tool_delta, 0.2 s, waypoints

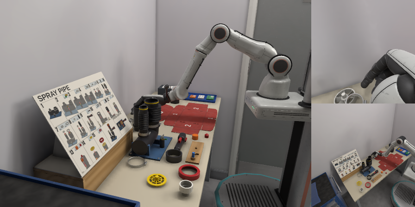R -105 537 1387, -60 61 -52, -71 -11 69, 35, tips 21 28 177, 21 106 178, 9 62 105, -14 57 93, -30 56 85. Base. Camera 586, 0 32 95, 100 -1 0

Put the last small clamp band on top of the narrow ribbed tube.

R499501518499500499499t500500500i500500500m500500500r500500500l500500500 B500500500
